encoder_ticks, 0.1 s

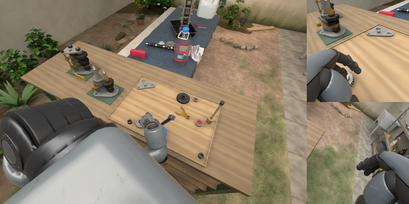R joints 5 135 -29 134 70 -17 62, 486 -380 331, 0 0 -100, 100 0 0, 96, tips 17 -13 122, 29 106 123, 6 107 125, -18 107 121. L joints -35 15 -31 124 -45 -81 127, 346 264 96, 45 -6 -89, -2 -100 5, 48, tips 16 -2 124, 28 -90 125, 6 -44 74, -13 -40 66. Torso joints 815. Base. Head 43 54. Camera 103 50 720, 43 40 -81, 68 -73 0
2105,3586,1723,3573,2842,1853,2758,96,17,-13,122,29,106,123,6,107,125,-18,107,121,1647,2217,1691,3463,1532,1124,3492,48,16,-2,124,28,-90,125,6,-44,74,-13,-40,66,815,0,0,2048,2538,2661

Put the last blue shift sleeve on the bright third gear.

2105,3585,1723,3573,2839,1852,2760,96,17,-13,122,29,106,124,6,107,125,-18,107,121,1658,2218,1653,3411,1516,1164,3513,48,17,-3,124,27,-90,125,6,-44,75,-13,-40,67,815,0,0,2048,2538,2661
